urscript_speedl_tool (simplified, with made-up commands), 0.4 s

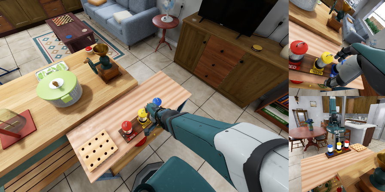R 35 595 252, -3 100 -1, -32 0 95, 68, tips 15 5 125, 24 88 126, 6 88 125. Base. Head 50 57. Camera 805, 0 84 54, 100 0 0

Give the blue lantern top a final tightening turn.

speedl(in_tool([-0.128, 0.177, 0.003, -0.14, 0.42, 0.85]), a=5)
rq_move(154)
set_thumb([0.001, 0.032, -0.003])
set_index([-0.001, -0.023, -0.001])
set_middle([0.000, -0.020, -0.002])
set_base([0.000, 0.000, 0.000])
set_head([0.00, 0.00])
